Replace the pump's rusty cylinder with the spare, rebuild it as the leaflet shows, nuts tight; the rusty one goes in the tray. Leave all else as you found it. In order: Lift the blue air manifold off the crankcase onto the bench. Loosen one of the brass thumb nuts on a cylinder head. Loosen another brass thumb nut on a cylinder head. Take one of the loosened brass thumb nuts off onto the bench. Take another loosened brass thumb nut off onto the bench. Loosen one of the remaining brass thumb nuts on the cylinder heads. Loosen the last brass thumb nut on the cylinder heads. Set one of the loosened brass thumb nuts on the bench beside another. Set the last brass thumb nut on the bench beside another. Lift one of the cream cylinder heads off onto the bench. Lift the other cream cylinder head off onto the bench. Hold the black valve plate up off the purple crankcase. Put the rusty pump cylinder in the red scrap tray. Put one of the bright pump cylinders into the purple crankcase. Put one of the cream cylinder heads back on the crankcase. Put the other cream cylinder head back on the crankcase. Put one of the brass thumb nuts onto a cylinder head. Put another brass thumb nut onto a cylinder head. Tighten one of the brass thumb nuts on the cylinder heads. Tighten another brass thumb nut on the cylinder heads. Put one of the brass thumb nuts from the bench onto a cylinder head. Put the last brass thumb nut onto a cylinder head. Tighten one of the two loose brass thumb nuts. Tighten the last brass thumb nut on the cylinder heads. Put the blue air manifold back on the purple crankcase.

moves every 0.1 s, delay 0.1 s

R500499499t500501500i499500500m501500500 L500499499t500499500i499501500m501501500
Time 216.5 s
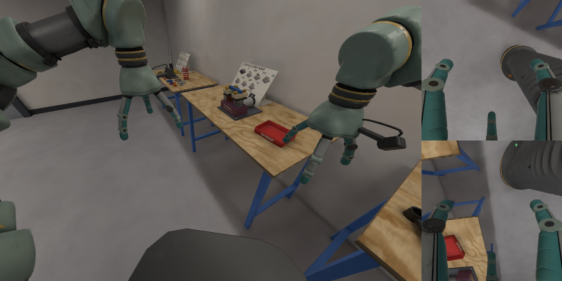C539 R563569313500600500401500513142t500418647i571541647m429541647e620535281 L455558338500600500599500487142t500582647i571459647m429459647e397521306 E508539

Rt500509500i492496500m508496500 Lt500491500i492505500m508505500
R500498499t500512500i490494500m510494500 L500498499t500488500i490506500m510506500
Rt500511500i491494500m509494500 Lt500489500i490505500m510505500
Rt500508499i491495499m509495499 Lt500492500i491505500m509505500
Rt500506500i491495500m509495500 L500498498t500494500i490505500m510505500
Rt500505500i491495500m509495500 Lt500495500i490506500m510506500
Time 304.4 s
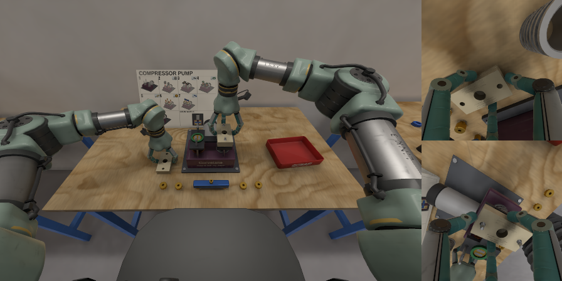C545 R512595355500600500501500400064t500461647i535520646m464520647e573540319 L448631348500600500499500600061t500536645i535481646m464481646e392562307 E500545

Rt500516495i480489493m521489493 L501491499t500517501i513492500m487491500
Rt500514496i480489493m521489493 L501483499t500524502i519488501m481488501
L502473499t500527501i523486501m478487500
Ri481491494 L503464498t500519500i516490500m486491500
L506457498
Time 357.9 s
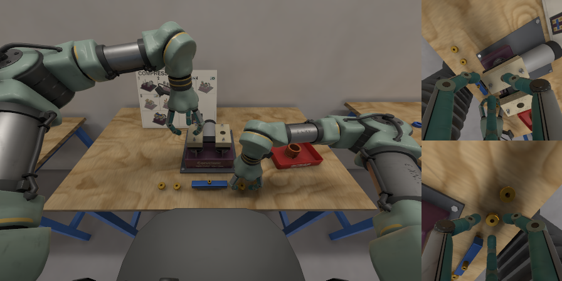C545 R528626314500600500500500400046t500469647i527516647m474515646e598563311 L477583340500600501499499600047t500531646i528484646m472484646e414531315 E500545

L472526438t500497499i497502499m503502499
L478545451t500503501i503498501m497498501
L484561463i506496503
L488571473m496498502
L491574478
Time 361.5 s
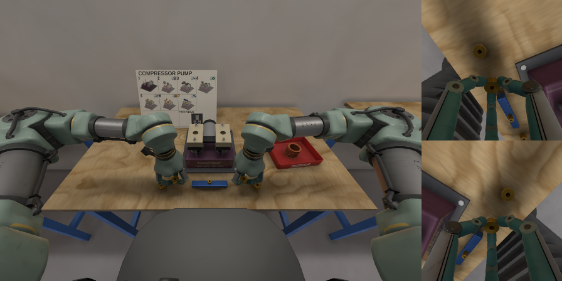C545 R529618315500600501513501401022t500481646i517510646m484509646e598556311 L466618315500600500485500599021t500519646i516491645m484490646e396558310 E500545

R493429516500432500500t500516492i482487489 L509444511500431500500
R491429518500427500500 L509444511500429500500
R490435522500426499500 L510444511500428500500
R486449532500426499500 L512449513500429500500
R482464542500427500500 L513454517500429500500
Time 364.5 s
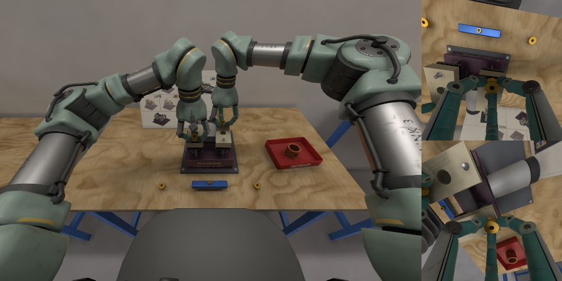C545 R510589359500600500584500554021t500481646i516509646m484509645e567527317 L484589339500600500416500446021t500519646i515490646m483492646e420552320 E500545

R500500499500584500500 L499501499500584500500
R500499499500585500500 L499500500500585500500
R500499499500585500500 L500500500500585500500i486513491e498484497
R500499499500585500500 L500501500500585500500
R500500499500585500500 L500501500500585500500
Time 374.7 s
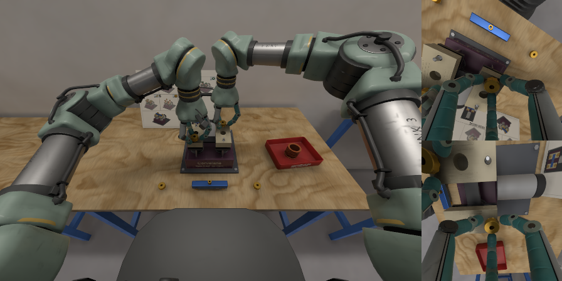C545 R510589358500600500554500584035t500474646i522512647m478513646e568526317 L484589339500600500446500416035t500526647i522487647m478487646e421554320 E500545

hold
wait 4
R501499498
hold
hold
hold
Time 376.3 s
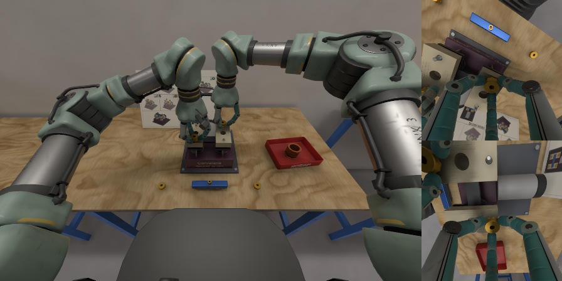C545 R510589358500600500554500584027t500480647i519511647m481511646e568526317 L484589339500600500446500416026t500521647i518489647m482489646e421554320 E500545

R501499499500529500500t500502499i498498499m500499500 L500499499500529500500t500493497i492505496m506504497
R500499499500552500500t500508496i490494495m507496496 L500499499500552500500t500486494i485509491m513508492e498491499
R500499499500570500500t500514494i484491492m513492492 L500499499500571500500t500485493i482511489m516509490
R500498499500580500500i484492492 L500498499500580500500t500489495i486510492m513506493
R501498499500583500500t500513495i483492492m513492493e499511504 L500498499500583500500t500489495i486511492m513506493
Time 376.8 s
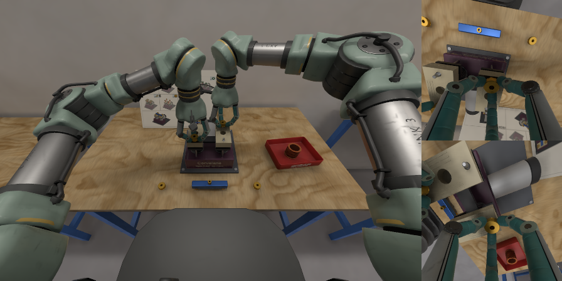C545 R510589358500600500583500555022t500481646i518509646m484510646e568526317 L484589338500600500416500445021t500519646i516489646m484492645e420551320 E500545

R501498499500585500500t500514494i481491491m515491492 L500498499500584500500t500487494i484513490m515507492
R501498499500585500500t500516492i480491489m517490490 L500498499500585500500t500485494i482514489m517508491
R501498498500586500500i479491489m518490490 L500498499500585499500t500485493i481514488m518509490
R501498498500586500500 L500498499500585499500
R501498498500586500500 L500498499500585499500i481515488
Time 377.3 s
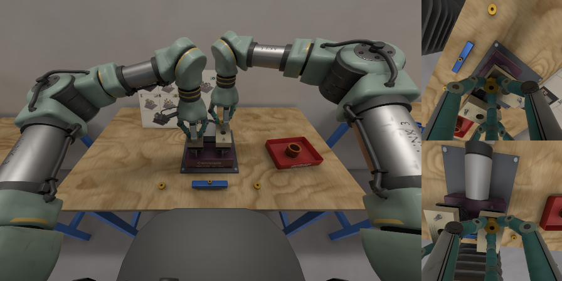C545 R510589358500600500587500451021t500482646i517509646m483509646e568529318 L484589338500600500413500550021t500518646i516489646m484491645e418543318 E500545

R501498498500585500500 L500498498501585500500
R501498498500585500500 L500498498501585500500e499487497
R501498498500585500500 L500498499501585500500m519508490
R501498497500586500500 L499498499500586500500
R501498497500586500500e499515504 L499498499500586500500
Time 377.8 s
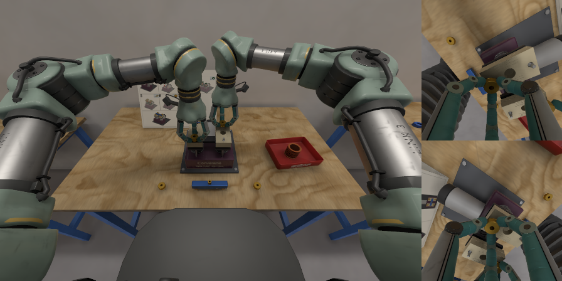C546 R510589358500600500494500400021t500482646i516509646m483509646e569532318 L484589338500600500506500600021t500518646i515489646m484491645e418537317 E500545

R501498497500586500500 L499498499500586500500
R500498498500585500500i481490489m520491489 L499498499500585500500
R500498498500581500500 L499498499500581500500i483516488
R500498498500561500500 L500498499501560500500
L500498500501536500500m520507489
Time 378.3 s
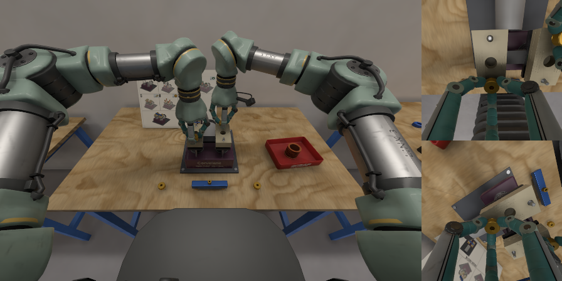C546 R510589358500600500408500462021t500483646i516510646m483509646e569537320 L484589338500600500592500538021t500518646i515489646m484491646e418531315 E500545

hold
Rt500510496i486493493m514493493 L500498500
Rt500511495i485492492m515493492
Rt500513494i483491491m517492491
Rt500510495i486493493m514493493 Lt500488495i486511492m515505493
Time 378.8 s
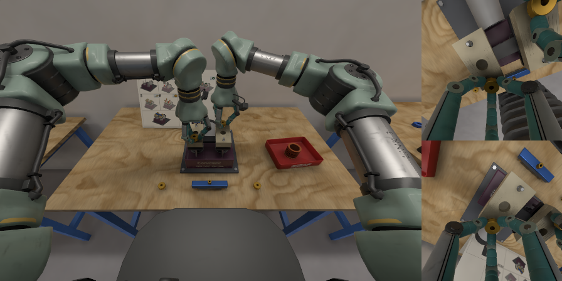C545 R510589358500600500400500492022t500482646i517510646m483510646e569539320 L484589338500600500600500507021t500518646i516489646m484491645e418529315 E500545

R500498498500497500500t500503499i495498498m505498498 L500498500500497500500t500496499i495504498m505502498
R500498498500491500500t500499500i501500500m499500500 L500498500500490500500t500501500i501500500m499500500
R500498498500470500500t500498500i502501500m498501500 L500498500500469500500t500502500i502499500m498499500
R500498498500447500500t500497500i503501500m498502500 L500499500500447500500t500503499i503499499m498498499
R500499498500429500500t500496500i504502500m497502500 L500499499500429500500t500503499i503498499m497498499
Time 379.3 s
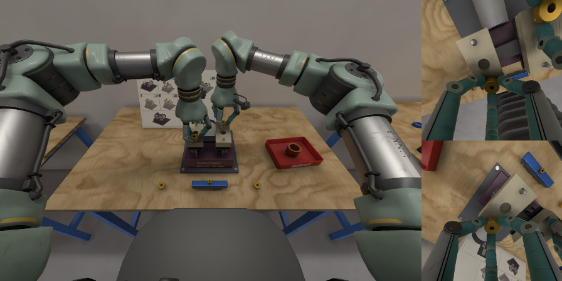C545 R510589358500600500403500477026t500480647i518511647m480510646e569538320 L484589339500600500597500522026t500521647i517489647m482489646e418530315 E500545

R500499499500420500500t500495500m497503500 L500499498500420500500t500503500i503498500e500517505
R500499499500417500500m498501500 L500499499500416500500t500502500
R500498499500416500500 L500499498500415500500i502499501m499500501
R500498499500415500500 L500499499500415500500t500501500i502500500m499499501
R500499499500415500500 L500499498500415500500
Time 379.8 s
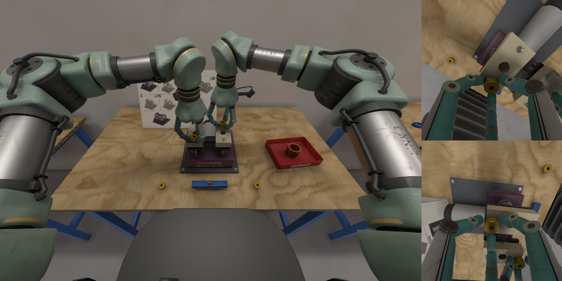C545 R510589358500600500470500405035t500475647i522512647m478512646e569534319 L484589339500600500530500595033t500524646i521487646m479488646e417535317 E500545

R501499498500415500500 L500499499500415500500
R500499498500415500500 L500499499500414500500t500501500i501500500m499500500
R500499498501414500500 L500499499500414500500
R500498499501414500500e497497499 L501499498500414500500e504521506
R500498499500414500500 L501499498500415500500
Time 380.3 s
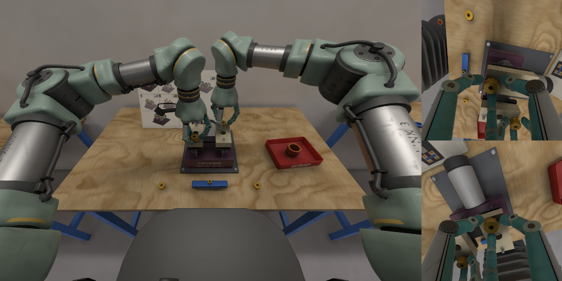C545 R510589358500600500573500431035t500474647i522512647m478512646e568530318 L484589339500600500427500568035t500525646i522487646m478487646e417541318 E500545

R501499499500415500500 L501499498499415500500
R501499499500415500500 L500499499500415500500
R500499499500415500500 L500498499500415500500
R500498499500415500500 L500499499500415500500
R500499498500419500500 L500499499500419500500e509525504
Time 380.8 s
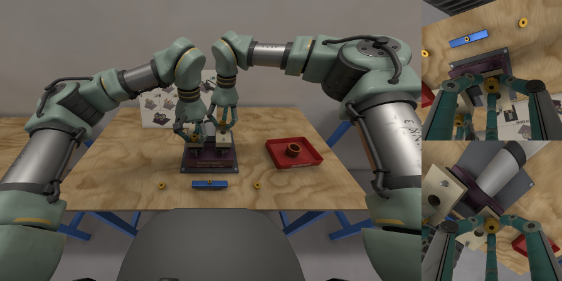C545 R510589358500600500593500536035t500474647i522512647m478512646e568527317 L484589339500600500407500464035t500526646i522487646m478487646e419548319 E500545

R500498499500439500500 L500499499500439500500
hold
L500499499500484500500
hold
R501499498
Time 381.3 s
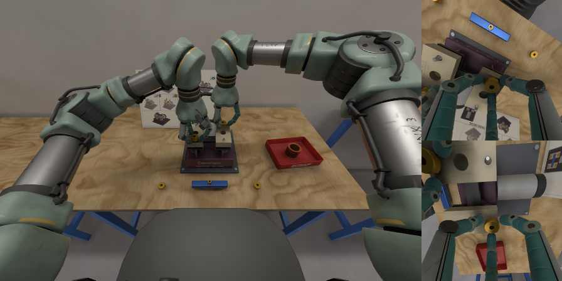C545 R510589358500600500554500584035t500474647i522512647m478512646e567526317 L484589339500600500447500416035t500526646i522487646m478487646e421555320 E500545

hold
hold
Rt500504500i496498500m503499500 Lt500497500i497502500m503501500
Rt500505500m504498500 L500498499500501500500t500496500m504502500
R500499499500501500500t500505500i496497500m504498500 Li497502500
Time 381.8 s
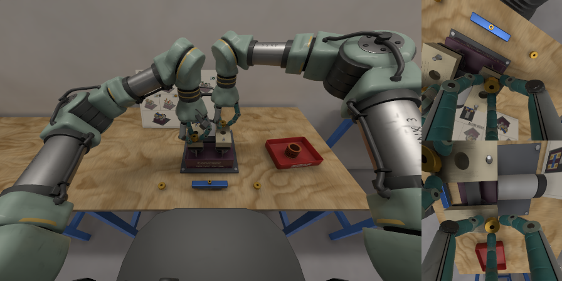C545 R510589358500600500553500585032t500476647i520512647m479512646e568526317 L484589339500600500447500415033t500524646i521488646m479488646e421555320 E500545

R500499499500502500500t500505500i495497500m504498500 L500498498500502500500t500496500i496502500m504502500
R500499499500503500500t500504500i499500500m504498500 L500499498500503500500t500496500i497502500m504502500
R500499498500508500500t500503499i496498498m503499499 L501499498500509500500t500496500i496502500
R500499499501529500500t500508496i489494494m509495495 L501499499500529500500t500498499i497502498m503502498
R500499499501552500500t500511494i484490491m513492492 L501499499500552500500t500492496i489507494m511507494
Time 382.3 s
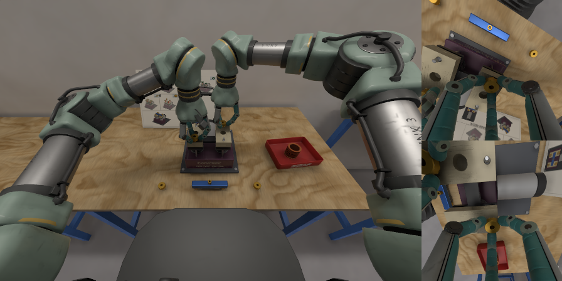C545 R510589358500600500557500582024t500480647i518511647m483510646e568526317 L484589338500600500442500418025t500520647i518489647m483490647e421554320 E500545

R500499499500571500500i485491492m512492493 L500499500500570500500t500487493i483511490m518510489
R501498499500580500500m511493494 L500499499500580500500t500485493i482512490m520510489
R501498499500583500500t500511495i485491492m512493494 L500498499500583500500
R501498499500585500500t500513494i483490491m514492493e500511504 L500498499500585500500m518510490
R501498499500585500500t500515493i482489489m516491491 L500498499500585500500
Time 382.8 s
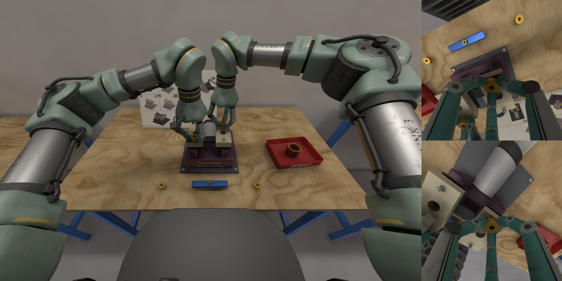C545 R510589358500600500600500504022t500481646i517510646m484509645e568527317 L484590339500600500400500496021t500519646i516490646m484491645e419548319 E500545

R501498499500586500500t500516492i481488489m517491490 L500498499500585500500i483512490
R501498499501586500500 L500498499500585500500
R501498499501586500500 L500498499500585500500e499485497
R501498498501585500500 L500498499500585500500
R501498498500585500500 L500498499500585500500
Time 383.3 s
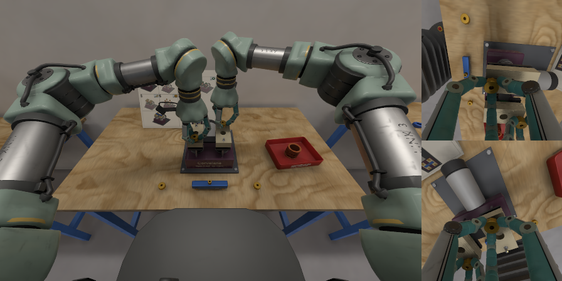C545 R510590358500600500547500412021t500481646i516510646m484508645e569531318 L484590338500600500453500588021t500519646i516490646m484491646e418540318 E500545

R501498498500585501500 L500498499500585500500
R501498498500586501500 L500498499500585499500
R501498498500586501500 L500498499500585499500
R501498498500586500500i483487489 L500498499500586500500
R501498498499585500500 L500498499501586500500
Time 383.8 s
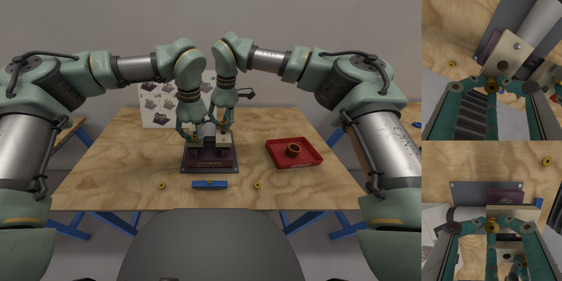C546 R510590358500600501441500419021t500481646i516510646m484508645e569534319 L484590338500600499558500581021t500519646i515490646m483491646e418534316 E500545

R501498498499581500500e496514504 L500498499501582500500
R501498498500561500500 L500498499501560500500i485512490m520510489
L500498499500536500500
R501498497500516500500
hold
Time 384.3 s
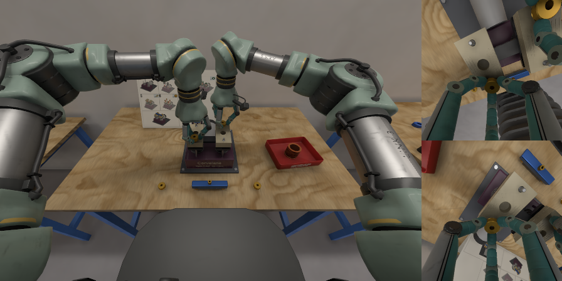C546 R510590358500600500401500490021t500481646i516510646m484509645e569538320 L484590338500600500599500510021t500519646i516491645m484491646e418530315 E500545

hold
hold
R501498497500497500500t500512495i486490492m513492493 L500498499501497500500t500489495i488509493m515508492
R501498497500490500500t500504498i495496498m504497498 L500498499501490500500t500496498i496503498m505503498
R501498498500469500500t500499500i501500500m499500500 L500498499500469500500t500501500i501500500m499500500
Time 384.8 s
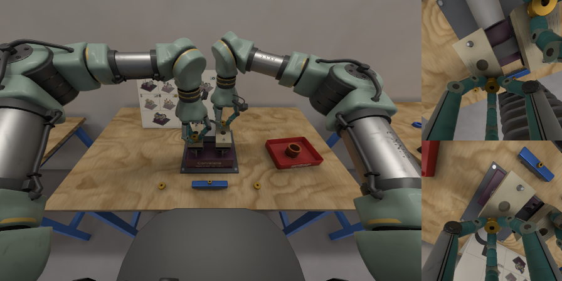C546 R510590358500600500400500492022t500481646i516510646m484509646e569539320 L484590338500600500600500508022t500520646i516491646m484491646e418529315 E500545

R501498498500447500500t500498500i502501500m499501500 L500498499500447500500t500502500i502499500m498499500e501512504
R501498498500428500500t500497500i503501500m499502500 L501499499500429500500t500503500i502498500m497499500
R500498498500419500500t500496500i503501500m499502500 L501499499500420500500t500503500i502498500m498499500
R500499498500416499500t500497500m499502499 L501499499500417500500i502498500m498499500
R500499498500415499500 L500499499500415500500
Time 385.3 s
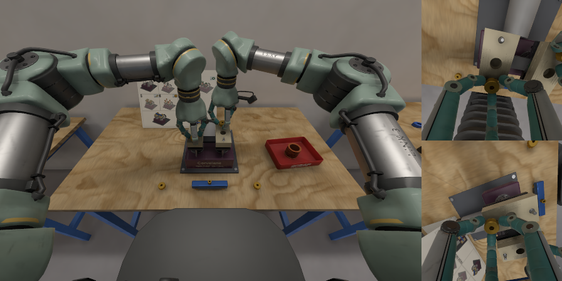C545 R510590358500600500432500427030t500477646i519512646m480511646e569536319 L484590339500600500568500573029t500524646i519489646m480489646e417533316 E500545

R500499499500415500500i501500500m499501500 L500499498500415500500t500501500i502499500m498499500
R500499499500415500500i501500500 L500499498500414500500t500501500i502499500
R500498499500415500500t500499500i502500500m499501501 L500499499500415500500t500501500e503520505
R500498498500415500500m499501501 L500499499500415500500m499499500
R500498499500415500500 L500499499500415500500
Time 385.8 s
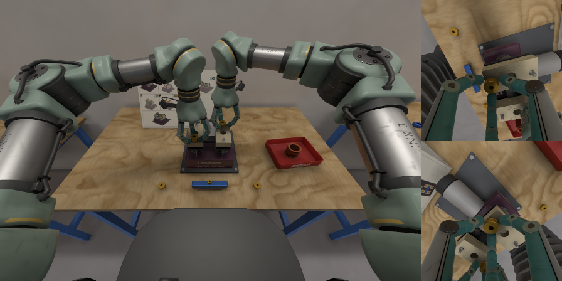C545 R510590358500600500536500407033t500476646i521512647m479512646e569531318 L484589339500600500464500593034t500525646i521488646m478488646e417538317 E500545

R500499499501415500500m499500500 L500499499500415500500
R500499499501414500500t500499500m499500500 L501499499500414500500
R500499498500414500500 L501499499500414500500
R501498499500414500500 L501499499500414500500
R501499498500415500500 L500499499500415500500
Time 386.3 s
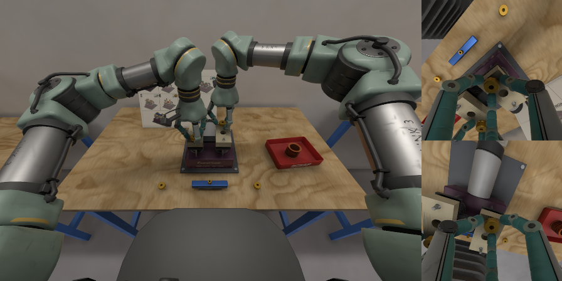C545 R510589358500600500600500492035t500474646i522512647m478513647e568527317 L484589339500600500400500508035t500525646i522487646m478487646e418545319 E500545

R500499499500415500500 L500499498500415500500e507523504
R500499498500419500500e497500501 L500499498500419500500
R500498499500440500500 L500499498500440500500
R500499499500464500500 L500499499500464500500
hold
